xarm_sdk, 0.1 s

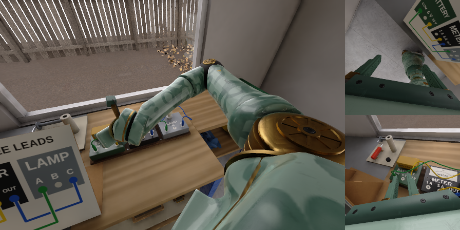R 519 -178 163, 79 2 -61, 1 -100 -3, 23. L 489 310 333, -7 0 -100, 0 -100 0, 110. Base. Head -52 41. Camera 144 -66 521, 47 -59 -65, -79 -62 0
right.set_servo_cartesian([519.3, -177.6, 162.5, -177.5, -52.0, -1.3])
right.set_gripper_position(175)
left.set_servo_cartesian([489.4, 310.4, 332.9, 180.0, 3.8, 0.1])
left.set_gripper_position(850)
base.move(0.0, 0.0, 0.0)
head.move(-51.8, 40.9)

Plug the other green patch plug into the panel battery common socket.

right.set_servo_cartesian([505.9, -197.2, 189.3, -178.8, -45.9, -6.4])
left.set_servo_cartesian([489.4, 310.4, 332.8, 180.0, 3.8, 0.1])
